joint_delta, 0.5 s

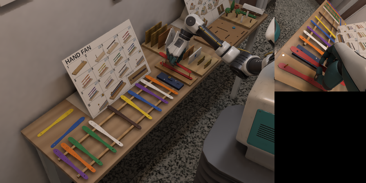R joints 32 37 84 72 -103 -74, 497 -369 867, 8 -1 -100, 16 99 0, 2, tips 18 34 106, 18 57 109, 7 43 70, -9 41 62, -21 39 57. Torso joints 324. Base. Camera 31 718 1866, 38 -59 -72, -84 -54 0

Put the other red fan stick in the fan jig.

R499499503499500502498t500501499i500497499m500500500r500500500l500500500 B502475498
